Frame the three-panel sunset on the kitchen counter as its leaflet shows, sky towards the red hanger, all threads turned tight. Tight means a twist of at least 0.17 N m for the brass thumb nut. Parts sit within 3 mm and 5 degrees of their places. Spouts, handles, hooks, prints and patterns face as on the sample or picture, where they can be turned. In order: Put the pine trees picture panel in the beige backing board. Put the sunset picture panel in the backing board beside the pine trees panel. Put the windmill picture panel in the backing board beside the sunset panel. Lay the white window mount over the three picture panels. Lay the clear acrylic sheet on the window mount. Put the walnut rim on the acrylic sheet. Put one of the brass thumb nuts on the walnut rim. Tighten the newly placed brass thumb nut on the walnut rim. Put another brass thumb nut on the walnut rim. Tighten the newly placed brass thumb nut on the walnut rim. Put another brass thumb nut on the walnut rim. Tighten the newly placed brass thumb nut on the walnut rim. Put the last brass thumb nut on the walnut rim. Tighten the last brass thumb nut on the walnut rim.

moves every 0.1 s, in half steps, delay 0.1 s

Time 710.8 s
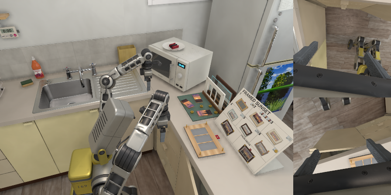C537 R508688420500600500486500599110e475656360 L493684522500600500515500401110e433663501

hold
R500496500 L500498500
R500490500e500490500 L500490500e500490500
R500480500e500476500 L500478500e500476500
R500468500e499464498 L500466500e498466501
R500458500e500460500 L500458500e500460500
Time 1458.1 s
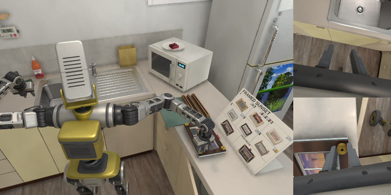C537 R571744431500600500405499470024e523689485 L308685499486587547596500527040e292654407

R500502500500608500500
R500502500500618500500
R500502500499620498500
R500502500499620498500
R500502500500620500500
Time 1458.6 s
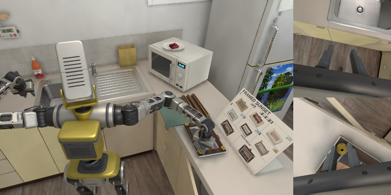C537 R571744431500600500422500562024e524685486 L308685499486587547596500528040e292654407

R500502500500622500500
R500502500500622500500
R500502500500620500500
R501502502500618500500
R501502502500620500500
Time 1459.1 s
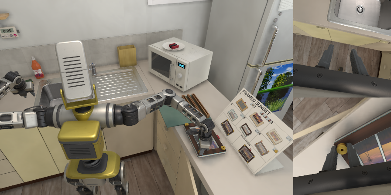C537 R571744431500600500522500598024e524681486 L308685499486587547596500528040e292654407

R501502502500620500500
R501500502500618500500
R501500502500618500500
R501500502500620500500
R501500502500620500500
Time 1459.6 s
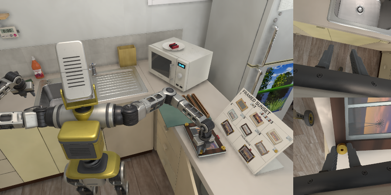C537 R571744431500600500597500523024e525679486 L308685499486587547596500527040e292654407

R501500502500620500500
R501500502500618500500
R501500502500618500500
R501500502500620500500
R501500502500620500500
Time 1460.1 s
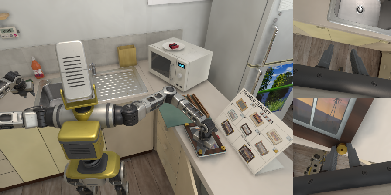C537 R571744431499600500564500423024e525676486 L308685499486587547596500527040e292654407

R501500502500618500500
R501500502499618498500
R501498502499616498500
R501498502500600500500
R501498502500578500500
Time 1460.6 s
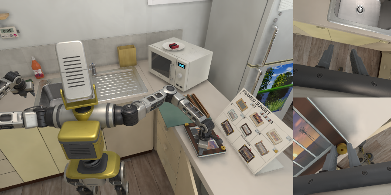C537 R571744431500600500460500408024e525675486 L308685499486587547596500527040e292654407

R501498502500546500500
R501498502500512500511
R500498500500476500500
R500498500500444500500
R500500500500414500500
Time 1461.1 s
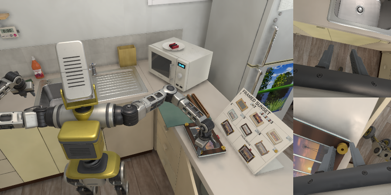C537 R571744432500600500435500424035e525674486 L308685499486587547596500528040e292654407

R500500500500394500500
R500500500500386500500
R499500498500382500500
R499500498500382500500
R500502500500382500500
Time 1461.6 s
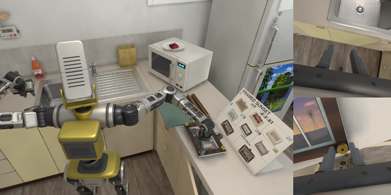C537 R571744432500600500525500403035e525676486 L308685499486587547596500527040e292654407

R500502500500382500500
R500500500500382500500
R500498500500384500500
R500500500500384500500e500500500
R500500500500382500500
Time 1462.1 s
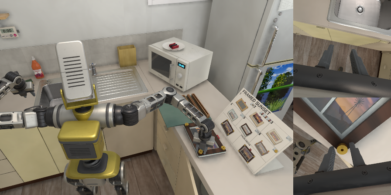C537 R571744432500600500598500478035e525678486 L308685499486587547596500527040e292654407

R500500500500382500500
R500500500500382500500
R500500500500382500500
R500500500500382500500
R500500500500382500500
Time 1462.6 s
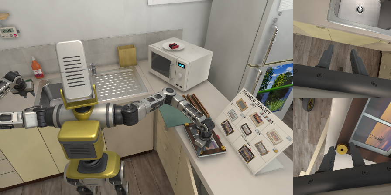C537 R571744431500600500564500577035e525679486 L308685499486587547596500527040e292654407

R500500500500384500500
R500500500500384500500
R500500500500382500500
R500500500500382500500
R501500502500382500500
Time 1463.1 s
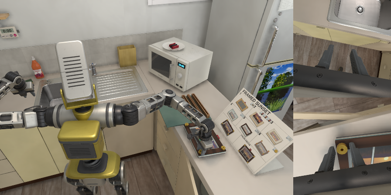C537 R571744431500600500461500592035e524683486 L308685499486587547596500527040e292654407

R500500500500382500500
R500500500500382500500
R500500500500386500494
R500500500500404500500
R500500500500430500494
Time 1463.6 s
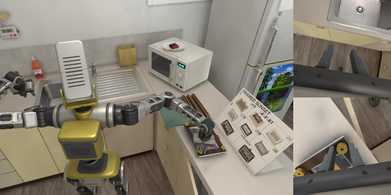C537 R571744432500600500400500507029e523687486 L308685499486587547596500527040e292654407

R500500500500462500500
R500500500500486500494
hold
hold
R500500500500528500500
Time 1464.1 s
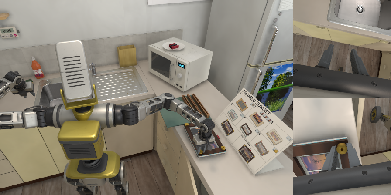C537 R571744432500600500404500474024e523688485 L308685499486587547596500527040e292654407

R500500500500558500500
R500500500500586500500
R500500500500606500500
R500500500500616500500
R500500500500618500500
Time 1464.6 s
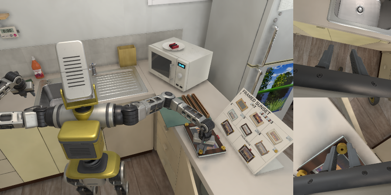C537 R571744432500600500405500533024e523686486 L308685499486587547596500527040e292654407

R500500500500618500500
R500500500500618500500
R498500501500618500500
R498500501500618500500
R498500501500618500500
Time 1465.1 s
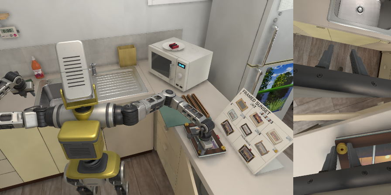C537 R571744431500600500486500599024e524682486 L308685499486587547596500527040e292654407

R500500500500618500500
R501500502500618500500
R501500502500618500500
R501500502500618500500
R501500502500618500500
